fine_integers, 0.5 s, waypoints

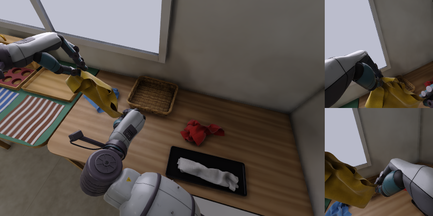R 676 47 270, 47 57 -67, 87 -43 24, 0, tips 19 48 154, 30 64 155, 5 58 153. L 684 207 420, 44 -29 -85, -90 -10 -43, 0, tips 21 -44 154, 30 -62 155, 6 -64 154. Base. Camera 441 -191 777, 54 22 -81, 46 -88 7
67571,4743,26963,-22042,-15323,-11403,0,1948,4849,15382,3044,6392,15535,535,5820,15334,68356,20737,42006,-21037,20393,-8152,0,2062,-4428,15378,2984,-6210,15472,587,-6383,15392,0,0,0

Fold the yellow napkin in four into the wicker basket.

68076,2237,31871,-22185,-18681,-9593,0,2261,6548,14831,2917,5084,15045,579,5568,15189,67885,21144,41779,-20162,21566,-8247,0,2254,-6189,14815,2913,-5218,15089,658,-6038,15262,21,4,0
